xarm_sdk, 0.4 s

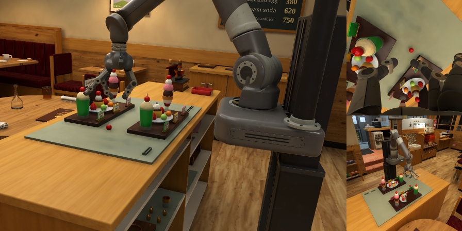R 581 -158 167, 0 1 -100, 91 42 0, 32, tips 0 -29 176, 30 123 159, 0 27 178, -30 121 160. Base. Camera 127 943 444, 19 -94 -29, -97 -21 7
arm.set_servo_cartesian([581.3, -157.6, 166.6, 179.9, -0.4, 115.0])
arm.set_gripper_position(180)
arm.move_thumb(0.0, -28.8, 175.7)
arm.move_index(30.3, 122.7, 158.7)
arm.move_middle(0.0, 26.7, 177.9)
arm.move_ring(-30.3, 121.1, 160.2)
base.move(0.0, 0.0, 0.0)

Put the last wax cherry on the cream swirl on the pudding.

arm.set_servo_cartesian([616.8, -149.6, 93.3, 179.7, 0.1, 115.5])
arm.move_thumb(0.0, -29.0, 175.7)
arm.move_index(30.3, 124.9, 156.5)
arm.move_middle(0.0, 27.1, 178.0)
arm.move_ring(-30.3, 125.3, 156.0)
